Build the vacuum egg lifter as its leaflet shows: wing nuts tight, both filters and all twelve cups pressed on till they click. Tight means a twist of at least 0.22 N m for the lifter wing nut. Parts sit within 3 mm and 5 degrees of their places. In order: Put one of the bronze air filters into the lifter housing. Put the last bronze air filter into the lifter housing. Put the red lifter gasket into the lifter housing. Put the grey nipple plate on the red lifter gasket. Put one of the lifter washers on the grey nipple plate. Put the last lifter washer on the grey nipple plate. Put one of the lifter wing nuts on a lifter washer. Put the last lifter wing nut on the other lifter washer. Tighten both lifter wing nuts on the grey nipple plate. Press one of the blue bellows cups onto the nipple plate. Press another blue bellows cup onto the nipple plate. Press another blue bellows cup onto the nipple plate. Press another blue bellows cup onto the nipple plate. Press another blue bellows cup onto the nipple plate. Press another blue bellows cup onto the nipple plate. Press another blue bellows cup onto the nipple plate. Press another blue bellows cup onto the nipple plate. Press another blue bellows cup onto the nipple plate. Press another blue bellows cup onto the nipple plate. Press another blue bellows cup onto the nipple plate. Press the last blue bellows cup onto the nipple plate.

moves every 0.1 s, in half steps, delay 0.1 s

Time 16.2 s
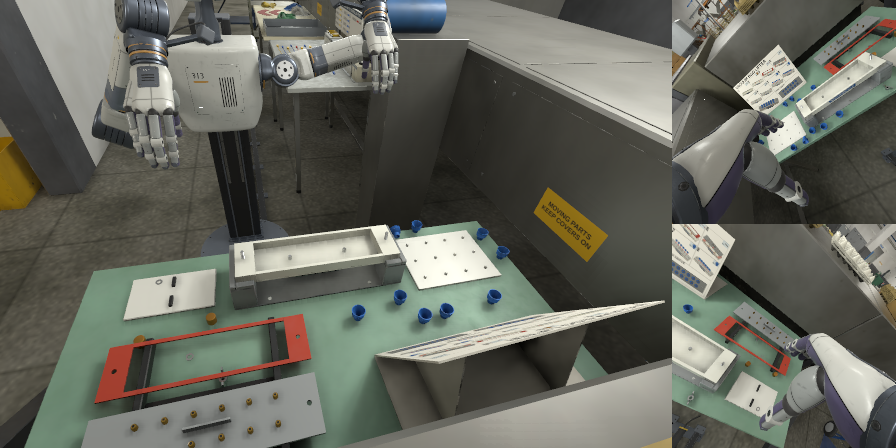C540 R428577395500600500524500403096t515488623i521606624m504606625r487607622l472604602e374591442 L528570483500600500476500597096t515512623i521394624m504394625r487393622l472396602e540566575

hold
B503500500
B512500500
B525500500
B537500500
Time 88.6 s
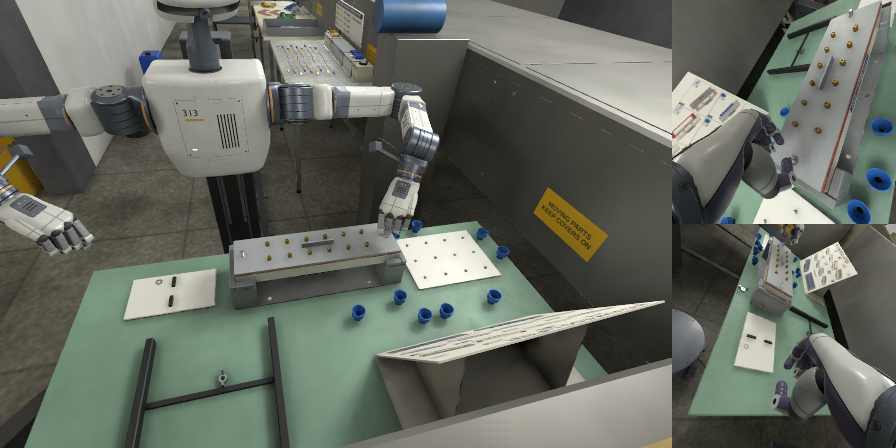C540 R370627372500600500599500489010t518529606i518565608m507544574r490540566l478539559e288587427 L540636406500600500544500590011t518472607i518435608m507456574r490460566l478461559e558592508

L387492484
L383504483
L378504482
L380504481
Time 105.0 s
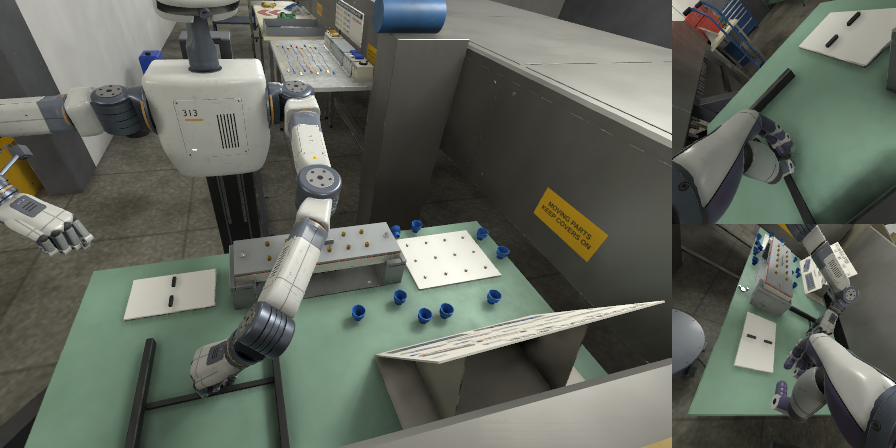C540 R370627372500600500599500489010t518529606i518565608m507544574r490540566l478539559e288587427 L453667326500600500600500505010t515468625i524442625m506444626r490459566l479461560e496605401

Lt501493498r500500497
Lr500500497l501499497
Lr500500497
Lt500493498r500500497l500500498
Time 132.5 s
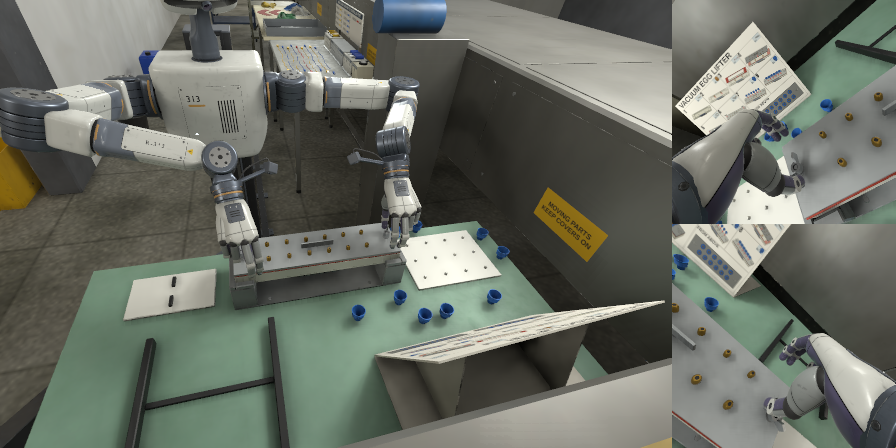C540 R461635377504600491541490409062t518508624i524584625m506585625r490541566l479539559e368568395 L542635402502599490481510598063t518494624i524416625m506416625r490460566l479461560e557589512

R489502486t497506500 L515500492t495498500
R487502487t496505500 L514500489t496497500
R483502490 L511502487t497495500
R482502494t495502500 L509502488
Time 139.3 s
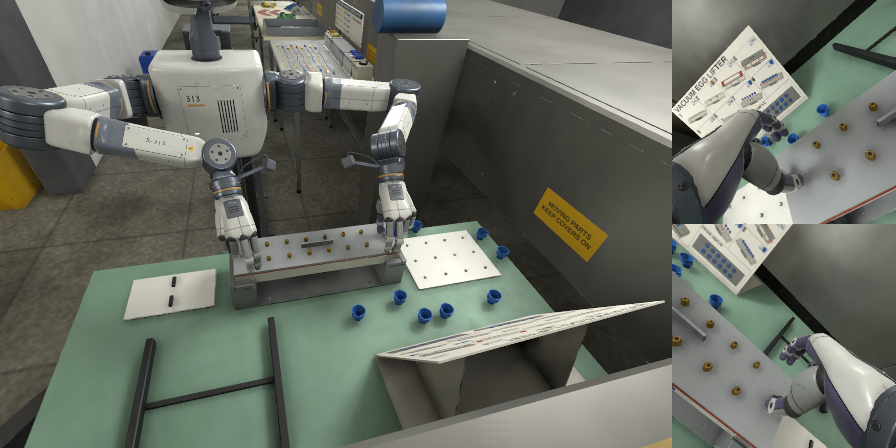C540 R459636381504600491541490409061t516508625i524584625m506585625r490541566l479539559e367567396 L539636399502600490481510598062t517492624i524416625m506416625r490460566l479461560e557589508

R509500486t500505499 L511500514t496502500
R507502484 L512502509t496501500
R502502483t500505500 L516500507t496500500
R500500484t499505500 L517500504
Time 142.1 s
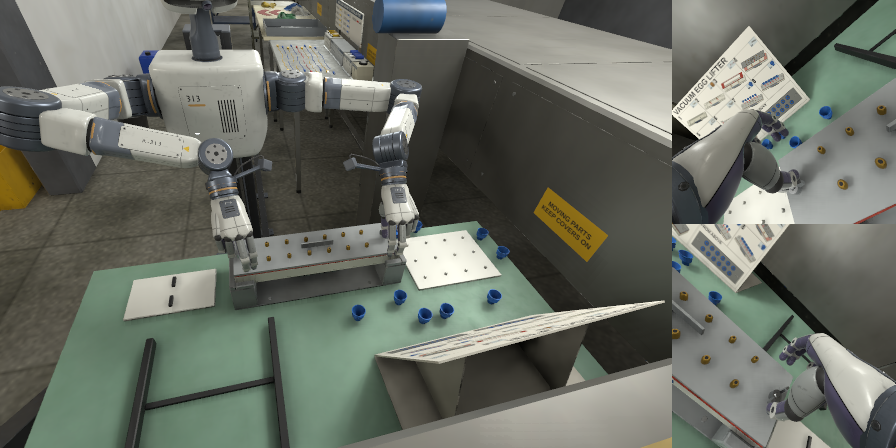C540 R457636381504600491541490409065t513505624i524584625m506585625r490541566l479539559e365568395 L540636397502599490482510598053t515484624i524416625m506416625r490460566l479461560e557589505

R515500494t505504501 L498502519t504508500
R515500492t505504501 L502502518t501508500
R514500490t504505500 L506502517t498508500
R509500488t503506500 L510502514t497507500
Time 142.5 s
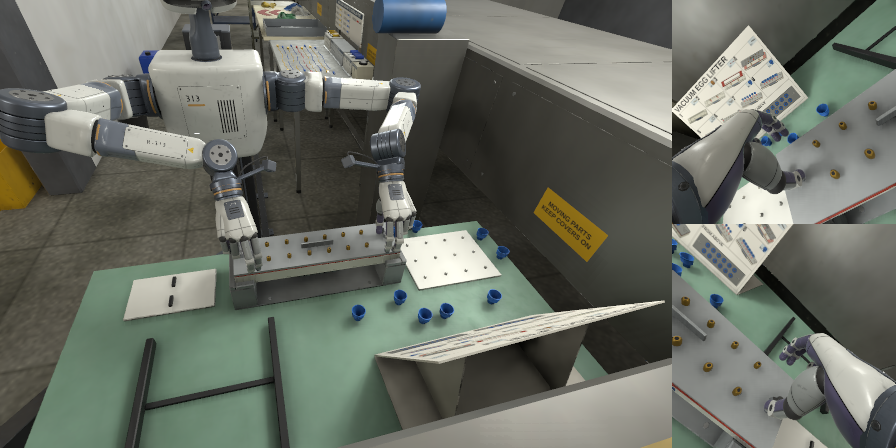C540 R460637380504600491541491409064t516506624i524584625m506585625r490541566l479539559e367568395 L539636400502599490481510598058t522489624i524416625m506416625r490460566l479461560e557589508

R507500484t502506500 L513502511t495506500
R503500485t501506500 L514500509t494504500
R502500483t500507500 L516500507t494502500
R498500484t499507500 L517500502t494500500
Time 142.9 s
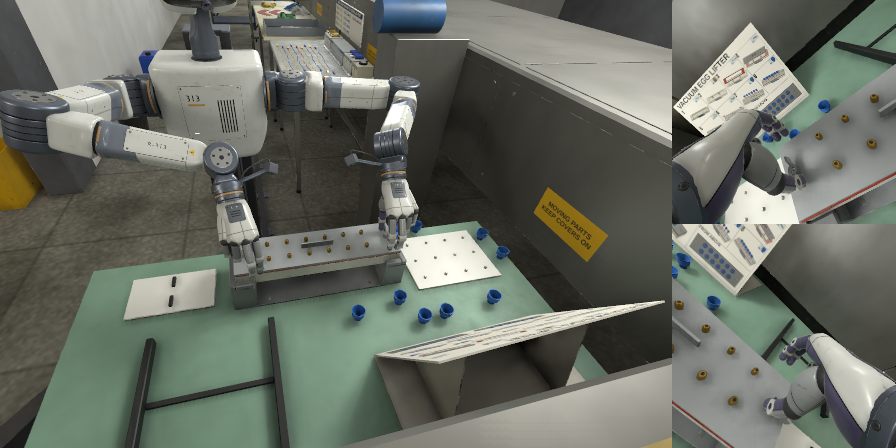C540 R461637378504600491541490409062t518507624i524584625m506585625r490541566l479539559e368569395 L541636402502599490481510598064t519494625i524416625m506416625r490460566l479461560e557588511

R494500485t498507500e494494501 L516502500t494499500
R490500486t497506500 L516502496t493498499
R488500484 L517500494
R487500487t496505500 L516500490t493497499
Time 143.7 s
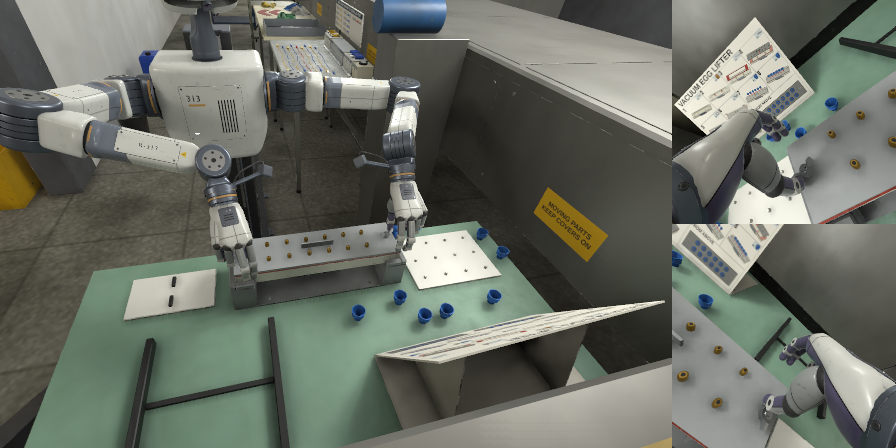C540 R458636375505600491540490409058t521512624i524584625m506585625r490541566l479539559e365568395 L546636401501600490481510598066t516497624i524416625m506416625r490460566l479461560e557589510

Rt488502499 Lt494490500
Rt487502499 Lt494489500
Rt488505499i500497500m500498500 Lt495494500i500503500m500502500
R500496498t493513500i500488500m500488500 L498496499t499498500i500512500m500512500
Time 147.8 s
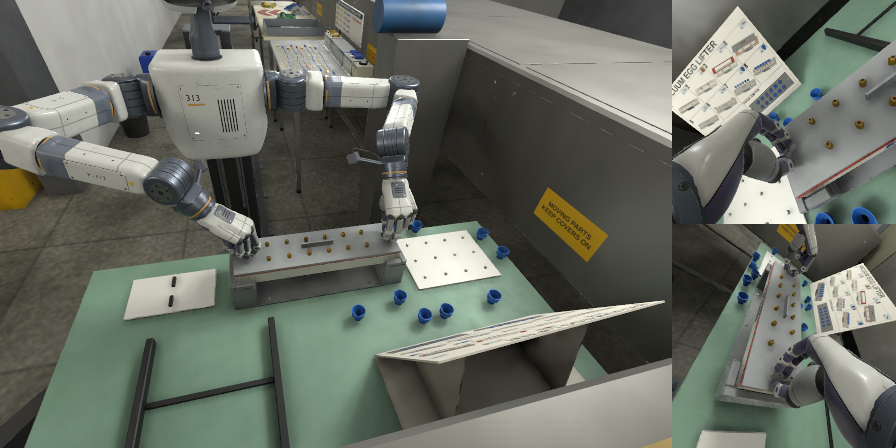C540 R453638386500600500600500496013t515533624i524561625m506561625r490540567l478539560e348577395 L541638407500600500482500598013t515467625i524438626m506440625r490460566l479461560e557588512

Rt500499500i500494500m500499500 Lt500500499i500501500m500505500
Rt501515495i498492497m499493496r500500498l501500498 Lt501491497i499506498m500504498
Rt503531486i497486493m499486492r500500497l501500497 Lt503474490i497514495m499511494r500500498l500500498
Rt505537481i496483491m499483490r500500497 Lt504467485i497518493m499514492r500500497l500500497
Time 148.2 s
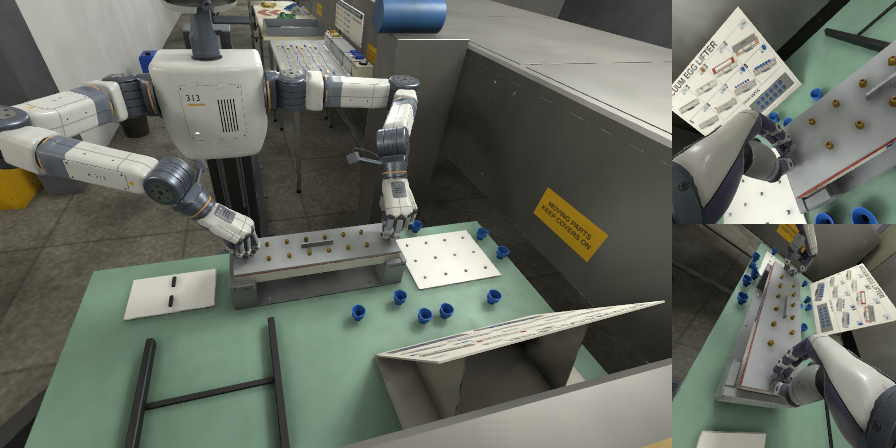C540 R453638386500600500600500496008t515534624i524557626m506558625r490540566l479539560e348577395 L541638407500600500482500598008t515466624i524442626m506443626r490460566l479461560e557588512

Rt503529486i497487494m499487493r500500497l501500497 Lr500500497
R500500502500502500500i497486494r500500497 L500500500500502500500r500500497l501500497
R500498502500516500500r500500497l500500498 L498498500500516500500t505465482i494519491m498515491r500500497
R502498500500534500500t504532484i497484493m499484492r500500497l500500498 L498498499500532500500t505462479i493521490m498517490r500500497l501499498
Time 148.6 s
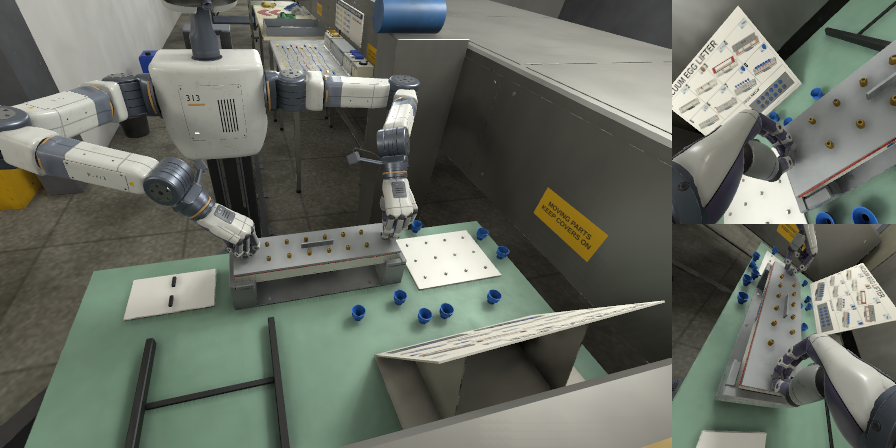C540 R453638386500600500600500496006t516536624i523557625m507558625r490540562l479539556e348577395 L541638408500600500482500598005t515464624i526443626m507444625r490460563l479461556e557588512

R501498498500544500500t505535481i497482491m499482490l500500498 L500498498500542500500t506459476i494524488m500515491r500500497l500500498
R502498500500546500500t505536481r500501497l500501498 L501498498500544500500t506462479m502511494l500500498
R500498500500546500500t507539477i496482491m497480488l500501498e515468505 L498498499500546500500t504460477r500499497l500500498
R501498494498548500500i496487494m500479488l500501498 L498498499500546500500t503459476i493527487l500499498
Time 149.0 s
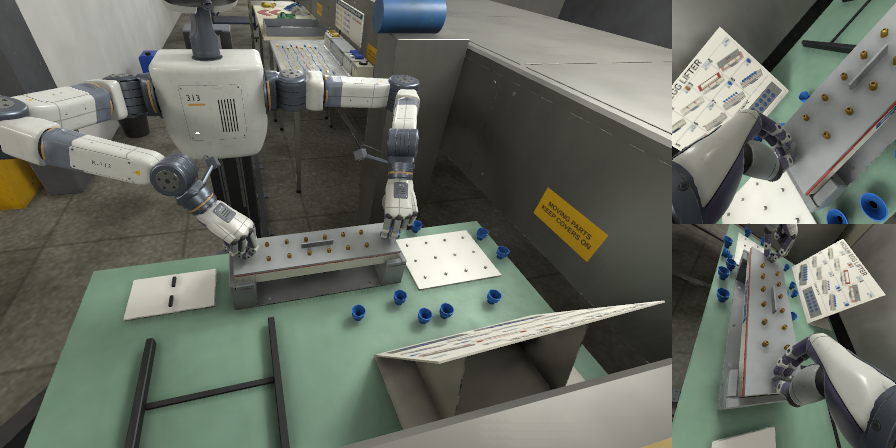C540 R453638386500600500597500475005t513536624i524554624m506559625r490540559l479539554e349572395 L541638408500600500503500600002t517463624i525442626m505449623r490460559l479460554e557588513

R500500492498548500500i498489496r499501498 L498500499500546500500
R499500488498548500500t513538478m499476486l500501499 L498500499500546500500r499499499l500499499
R500500492500548500500 L497500497500546500500
R498506492500548502500t508527484i497488494m498477488r500502499e531492499 L498500499502544500500
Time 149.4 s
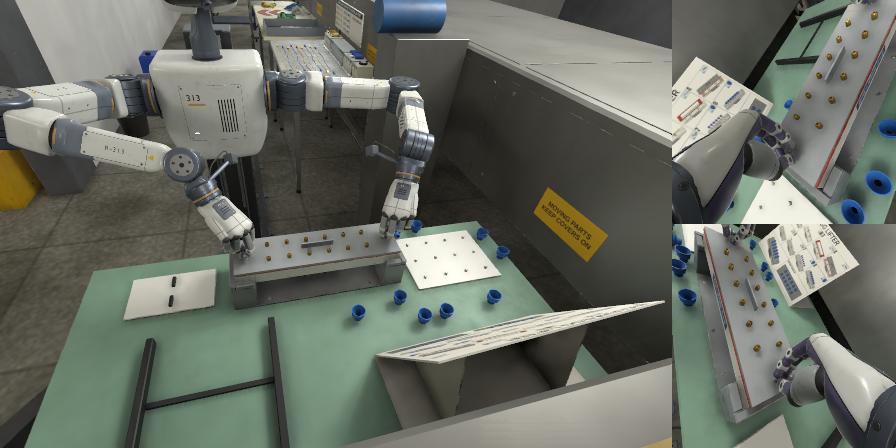C540 R453637387501600500582499443000t512548619i523548622m507560625r490541556l478541551e352568396 L541638408500600499536500593002t518462624i525441626m505449623r490459557l479459552e557589511

R498506492500548500500 L498500499502546500500t502460476i494528485r500498499l500499499
R496506493499548502500 L498500499502546500500
R494506491499550502500 L498500499502546500500
R492506492500550502500 L498498499502546500500t500461477i495530485m500508495e500498467
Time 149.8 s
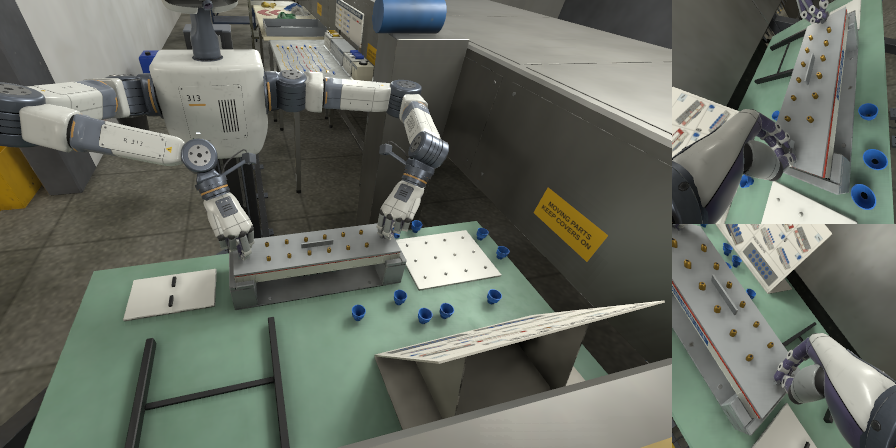C540 R454637387500600500561500420000t509548619i521546622m506560626r490543556l478541551e358566396 L541638407500600499562500578002t519462624i523439626m505451622r490457556l478458551e557590506

R492506492500550500500 L496498499500546500500m500506496
R490506492500546500500e535498502 L496500499502544500500t497461477m501504498
R490506494500538502500e531496503 L496498501502536500500
R488506495500530502500t512528483i499493496m498475486 L496498501502528500500
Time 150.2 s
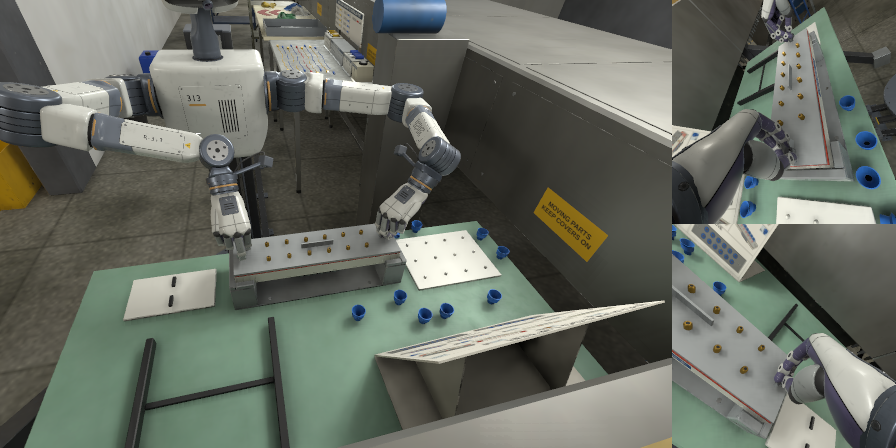C540 R455637387501600500533500406000t508548619i520543620m506560626r490543556l478541551e366566396 L542638407500600499582501557001t521462624i523439627m505453621r490457556l478458550e557590499

R488506495500522502500 L494498501502520500500t495461477i494532484m500502499
R488508495499514502500i499496497 L494500501501514498500
R491508496500508502500
Lt494460477m500501500
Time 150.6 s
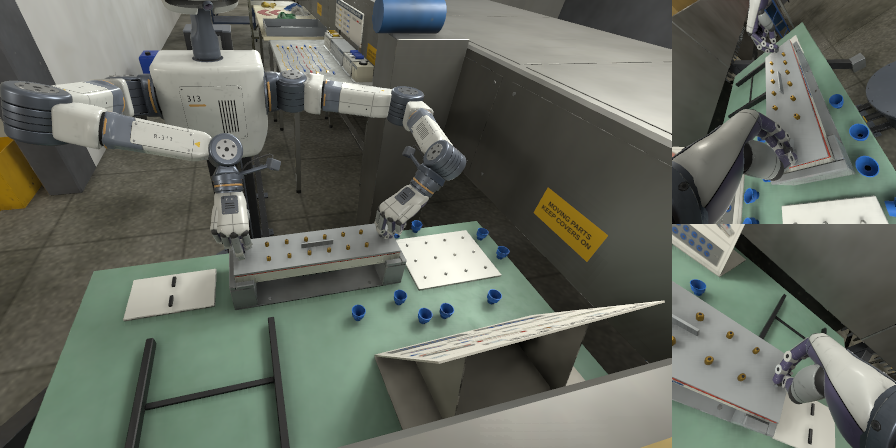C540 R455637387501600500520500402000t508548619i522540619m508560626r490543556l478541551e370565396 L541638407499600499589501546001t521462624i524439627m506453621r490457556l478458550e556591495

Ri499495497m496476487
Lt493460476
hold
R489508496500512502500 Lt492460476m500500501
R489508496500530502500
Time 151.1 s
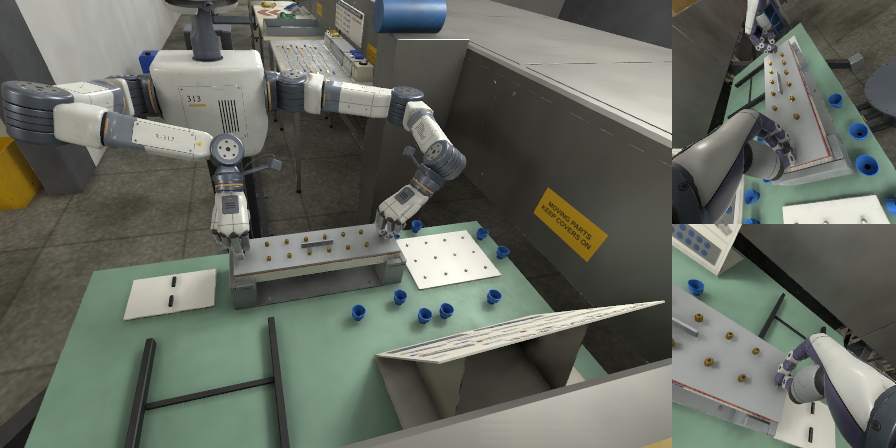C540 R455637387500600500518500402000t507548619i520542619m508560626r490543556l478541551e370565396 L541638407500600499590501544001t521462624i524439627m506453622r490457556l478458550e556591495

R489508496500544502500
R489506496500550502500
R489506496500544502500e536502506
R489506496500534502500
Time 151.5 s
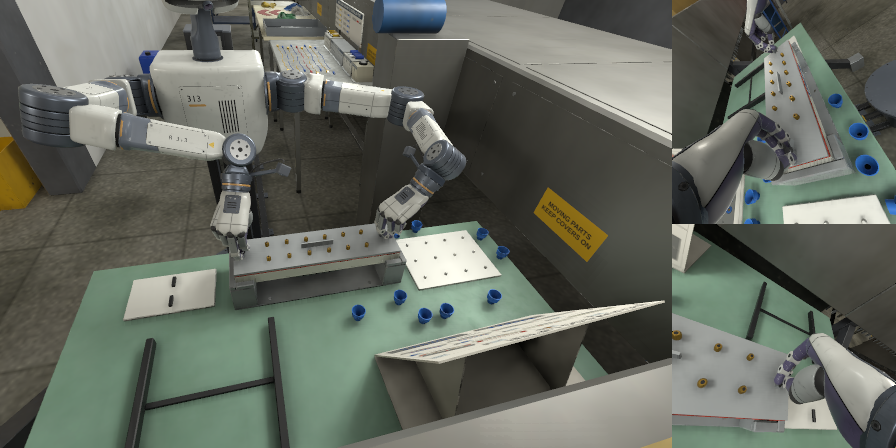C540 R455637386501600500491500400000t506548619i520540618m508561627r490543556l478541551e376566397 L541638407500600499590501544001t520462624i524439627m505453622r490457556l478458550e556590495

R487506499500524502500
R487508499500518502500
R487508499500512502500
Lt492460476
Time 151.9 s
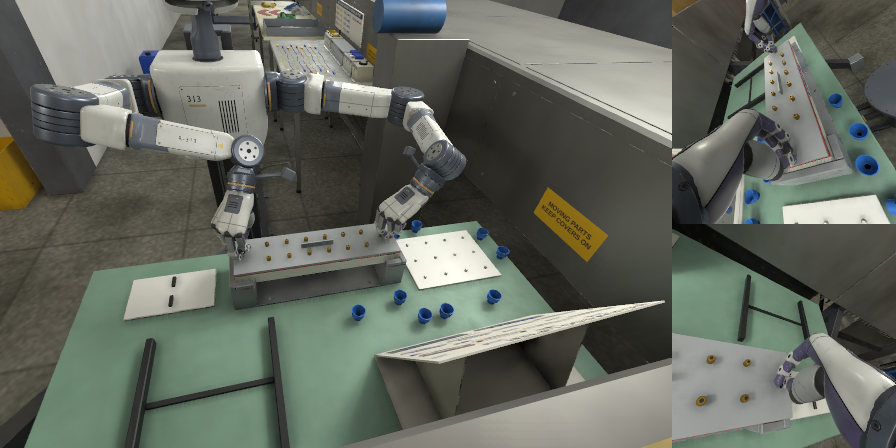C540 R455637386501600500477500403000t505548619i520538617m509561627r490543556l478541551e381566398 L542638407500600499590501544000t515461623i524439627m505452623r490457556l478458550e556591495

Lt497463478m500501499
hold
hold
R496500499500500500500 L496498499500500500500
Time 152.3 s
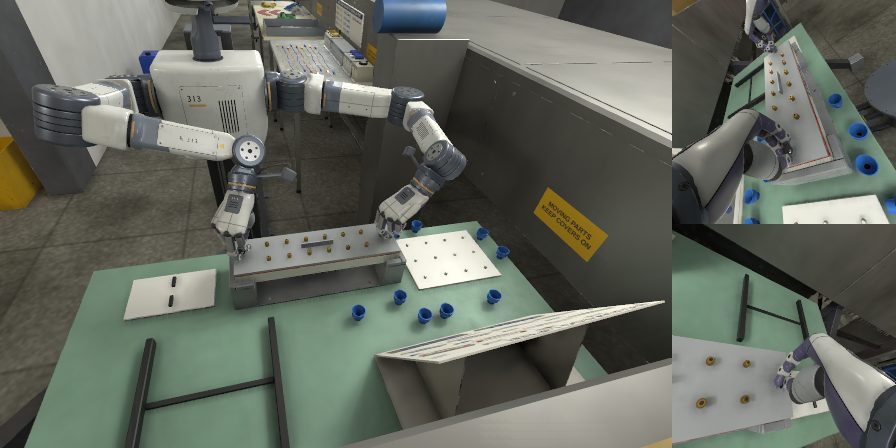C540 R455637386501600499476500403000t505548619i520538617m509561627r490543556l478541551e381566398 L542638407500600499590501544000t514461623i525439627m505451623r490457556l478458550e556591495

hold
R496500499
hold
R498500500500500500500 L498498500500500500500
hold
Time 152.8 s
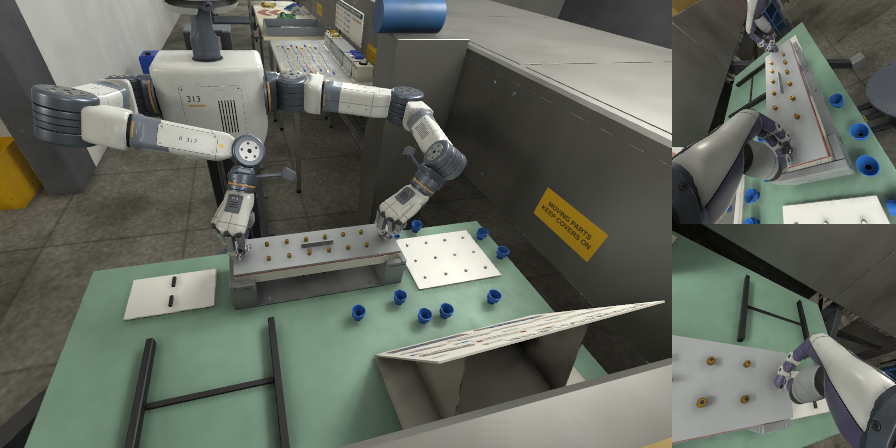C540 R455637386501600499477500403000t505548619i520537617m508561627r490543556l478541551e381566398 L542638407499600499589501545001t514461623i525439627m505451623r490457556l478458550e556591495

Li493533483
hold
hold
R500500500500500500500 L500500500500500500500
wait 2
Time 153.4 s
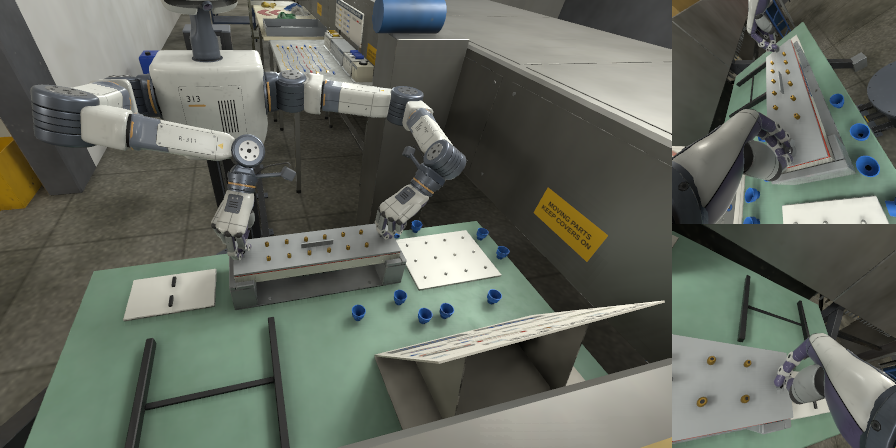C540 R455637386501600499477500403000t505548619i520537617m508561627r490543556l478541551e381567398 L542638407499600499589501546001t514461623i524439627m505451623r490457556l478458550e557591496

hold
R492504500501494504500t514526485i500501501m497477487 L496500501503496497500t498476489i496522491m500502499
R487506499501486504500t512512495i502510505m498486492r500499502l500500501 L494500501503488497500t499496499i499504499m500501500
R485508499500488502500t509490503i503523508m499499497r500498506l501498506 L494500501502488500500t500502500i500498500m500498500
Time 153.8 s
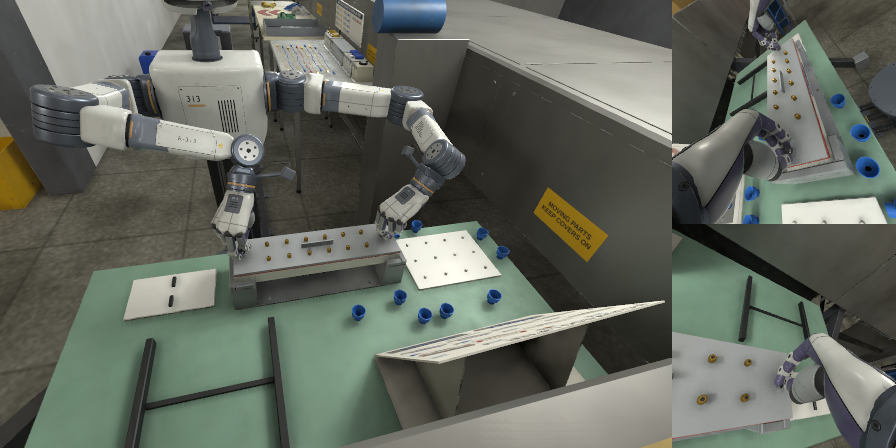C540 R455637386501600500481500402000t505548619i520538617m507561627r490543556l478541551e381566398 L542638407500600499587500549001t514461623i525439627m505451623r490457556l478458550e557591496

Rt507479505i504527507m499506499r500498509l501498507 Lt500503500i499496500m500496500
R489508498500500502500t508477506m498506499 Lt501507499i500493499m500489500r500501501l500501501
Rt510475506m498505499r500499504l500500504 Lt501511500i499492499m500482502r500501502l501503503
Rt510474505i500503500m498502499l500500502 Lt502511500i500497499m501482502r500502506l500501504
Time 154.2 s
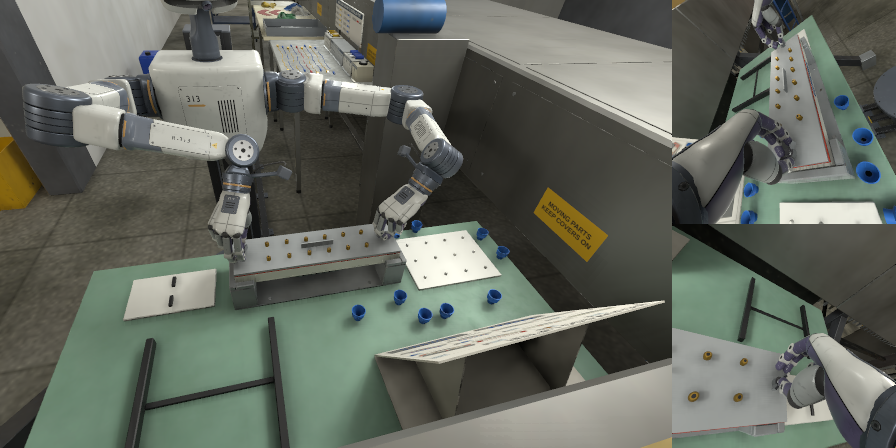C540 R453637385500600499485499401011t511541620i524566625m507568626r490541565l479539558e378566397 L541638407500600500585500552014t514468623i524433626m505443623r490458556l478459551e557590497

Rt508473504m499500500 Lt501507501m501492502r500501504l500501503
Rt507472504m500499500 Lt501501501i500502500m501499501r500501507l501500505
Rt507471504 Ll501501504
Rt508470504 Lt500498500r500501503l501500504
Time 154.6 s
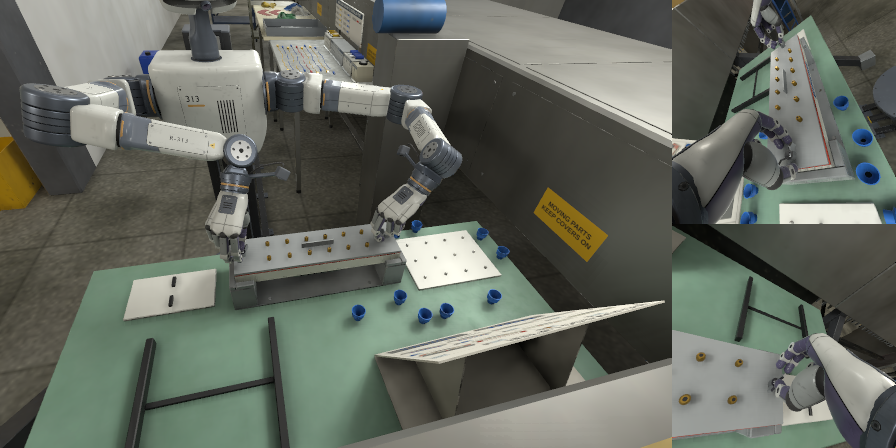C540 R452637384500600499484499401017t514536621i524567625m506568625r490540566l479539560e378566397 L541638407500600500585500552029t515476624i524432626m506432625r490459563l479461557e557590497

Rt508469504 Lr500500501l500500502
Rt508469504 Lr500500501
Rt508469504 L507502503
hold
Rt509469504
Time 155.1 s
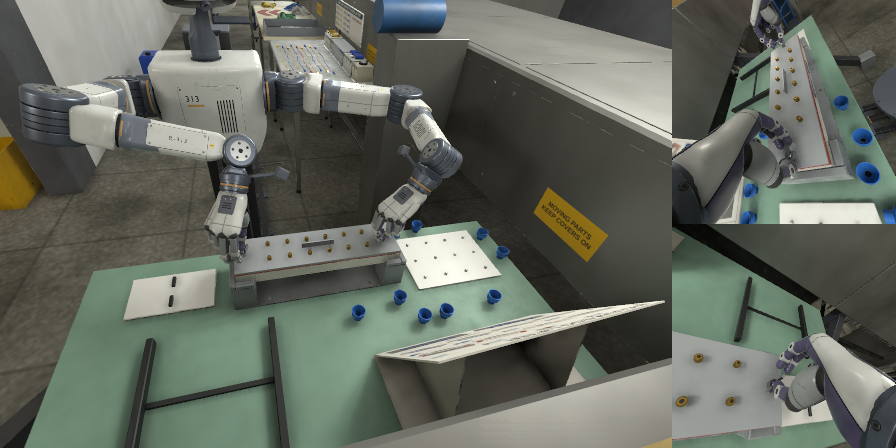C540 R452637384500600499484499401019t515534621i524567625m506568625r490540566l479539560e378566397 L541638407500600500585500552026t515474624i524432626m507432625r490460566l479461559e557590497

Rt509469504
Rt509468504
hold
R510508516t509467503 L502492501t500508500i500492500m500492500
R510496516t509466502 L504480501
R508474515t508465502 L501456498
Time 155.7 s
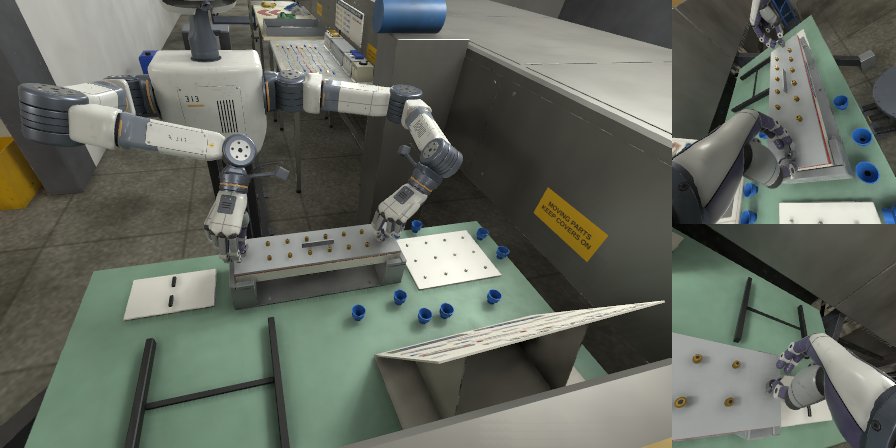C540 R452636384500600499484499401019t516533623i524567625m506568625r490540566l479539560e378566397 L541638407500600500585500552030t515476624i524431626m507431625r490460566l479461559e557590497

R499444513t508467501 L499430494
R469428501t499499500e456458506 L490414474
R432436491t493520500e427460505 L474416444500498500500
R406460485502500500500t492524499e402472503 L460438417
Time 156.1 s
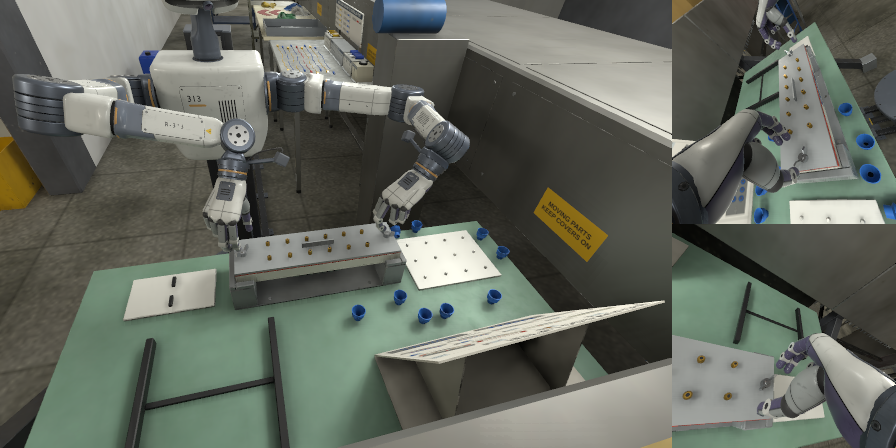C540 R451627386499600499485499401052t523501625i524567625m506568625r490540566l479539560e374561398 L541626406500600499585501552042t515482624i524425626m507424625r490460566l479461559e556588495

R393484482t495517499e390488503 L454468400501496498500
R392496485502500500500e385498509 L454498394
R392502487e386504515 L457520395500496500500
R390500487e386508521 L459540403
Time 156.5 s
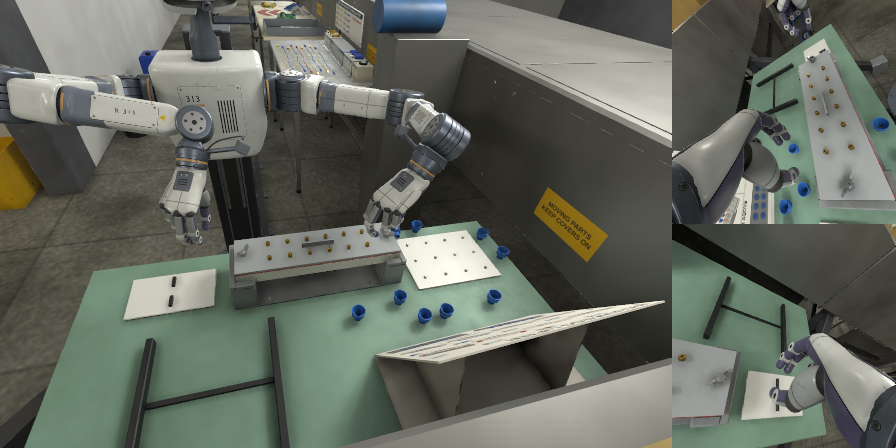C540 R431622383500600500485500401028t515524625i524567625m506568625r490540566l479539560e353558399 L533618387500600500584500554042t515482624i524425626m507424625r490460566l479461559e552586476

R390500487t500501499e385514527 L461562413
R388502487e386516537 L469584429500498498500
R390502487502500500500t500501500e383520546 L480602449
R399508489e398520549 L488608468
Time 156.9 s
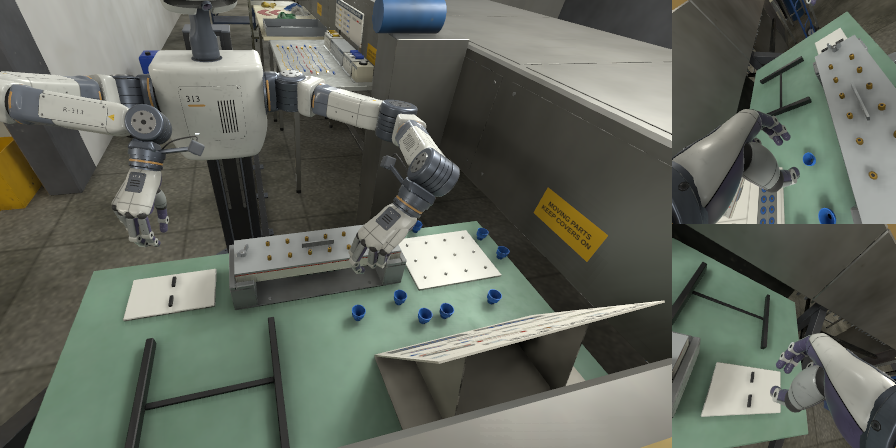C540 R409622380500600500485500401027t515526624i524567625m506568625r490540566l479539560e331560404 L525629370500600501583500555042t515482624i524424626m507424625r490460566l479461559e544589460

R416522491e419526542 L494606485
R443532495e449528527 L497588495
R472536496 L500566500
R494528499 L500538500
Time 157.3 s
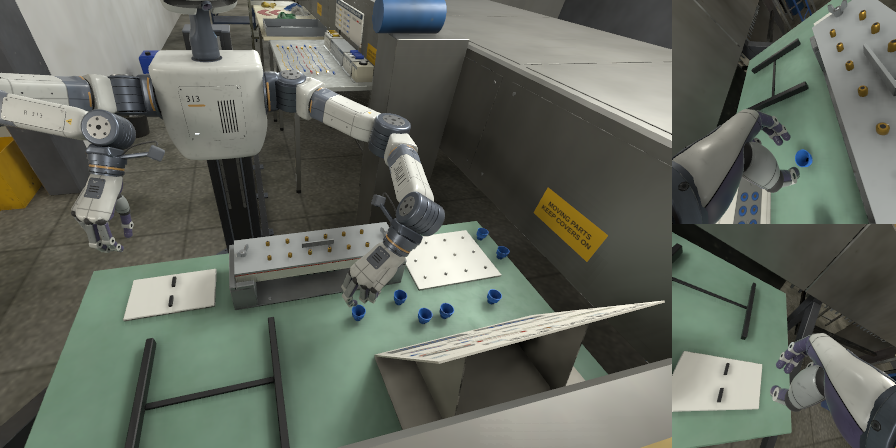C540 R393625378501600501485501401026t515526625i524567625m506568625r490540566l479539560e313565412 L523647365500600501583499556042t515482624i524424626m507424625r490460566l479461559e541597456

R500514500
hold
L500498500
hold
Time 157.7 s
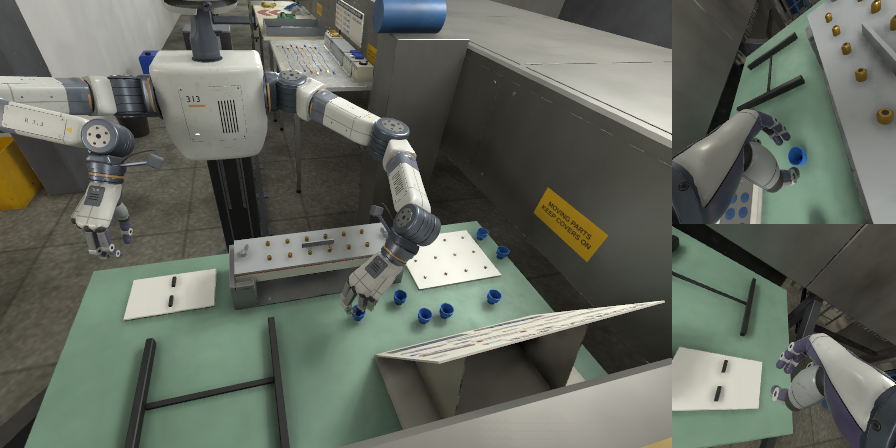C540 R391629378501600501485501401026t515527625i524567625m506568625r490540566l479539560e313567412 L523654365500600500583500556042t515482624i524424626m507424625r490460566l479461559e541600456

hold
hold
L500500498
L498500499
hold
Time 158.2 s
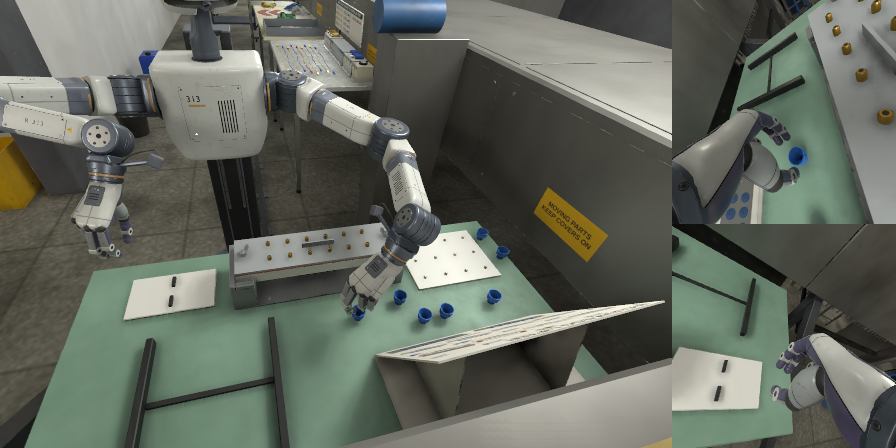C540 R391629378501600501485501401026t515527625i524567625m506568625r490540566l479539560e313567412 L523654365500600500583500556042t515482624i524424626m507424625r490460566l479461559e541600456

hold
L500500500
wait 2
L500508498
L500520498
L500532500499500502500
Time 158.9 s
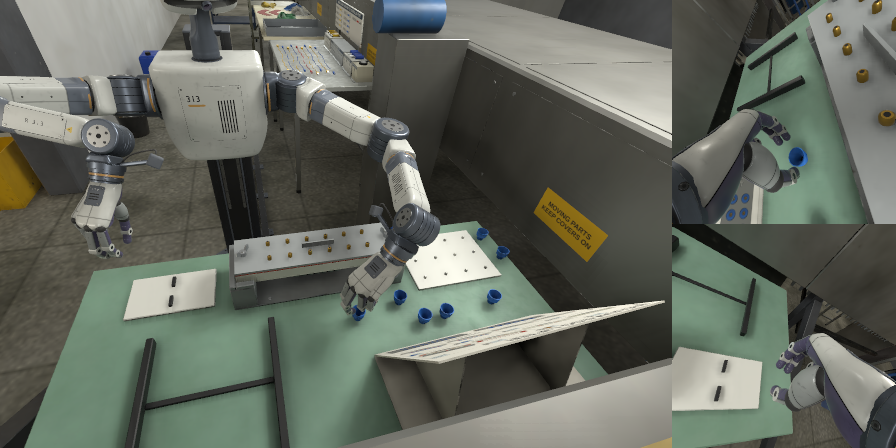C540 R391629378501600501485501401026t515527625i524567625m506568625r490540566l479539560e313567412 L523654365500600500583500556042t515482624i524424626m507424625r490460566l479461559e541600456

L500536500e498508499
L500532500e497506497
L500524498e496508499
L498516500
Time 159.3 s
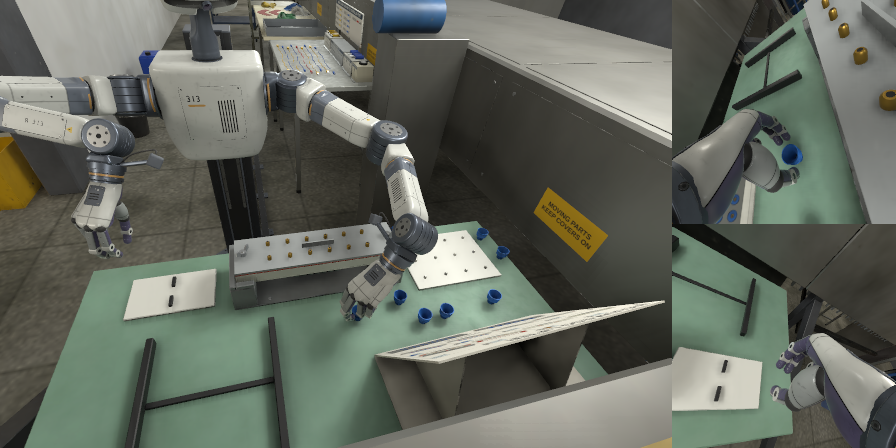C540 R391629378501600501485501401026t515527625i524567625m506568625r490540566l479539560e313567412 L523660365499600500583501556042t515482624i524424626m507424625r490460566l479461559e540602455

hold
hold
Lt500494500i500507500m500506500
Lt500488500i500513500m500512500
